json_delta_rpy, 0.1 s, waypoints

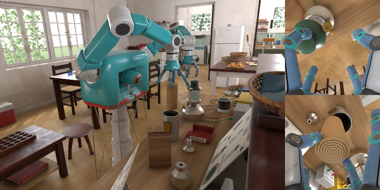R 389 -19 333, 1 0 -100, -25 97 0, 54, tips 0 -33 123, 80 0 120, 0 34 123, -80 0 120. L 355 292 321, 0 0 -100, 26 -97 0, 89, tips 0 51 123, 51 0 123, 0 -51 123, -51 0 123. Base. Camera 813 -929 587, -53 79 -29, 84 55 -4

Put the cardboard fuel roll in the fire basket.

{"right": {"position": {"x": -15.2, "y": 20.7, "z": -21.3}, "rotation": {"roll": 0.1, "pitch": 0.1, "yaw": 0.0}, "grip": 0.31, "thumb": {"thumb_x": 0.0, "thumb_y": 7.5, "thumb_z": -2.0}, "index": {"index_x": -0.3, "index_y": 0.0, "index_z": 0.2}, "middle": {"middle_x": 0.0, "middle_y": -10.5, "middle_z": -2.7}, "ring": {"ring_x": 0.3, "ring_y": 0.0, "ring_z": 0.2}}, "left": {"position": {"x": 0.3, "y": -0.1, "z": -0.1}, "rotation": {"roll": -0.1, "pitch": -0.1, "yaw": 0.4}, "grip": 0.70, "thumb": {"thumb_x": 0.0, "thumb_y": 0.1, "thumb_z": 0.0}, "index": {"index_x": 0.2, "index_y": 0.0, "index_z": -0.1}, "middle": {"middle_x": 0.0, "middle_y": 0.3, "middle_z": -0.1}, "ring": {"ring_x": -0.2, "ring_y": 0.0, "ring_z": -0.1}}, "base": {"forward": 0.7, "left": 0.0, "turn_left": 0.0}}
